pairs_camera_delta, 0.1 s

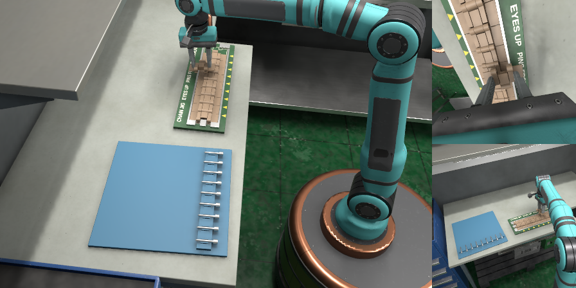R -46 -259 1373, 8 69 72, -99 -1 12, 40. Camera 896, 5 -68 -73

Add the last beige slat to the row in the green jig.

position x=+21 y=-55 z=+51 rotation rx=+0.3 ry=+1.1 rz=-0.9 grip=-39
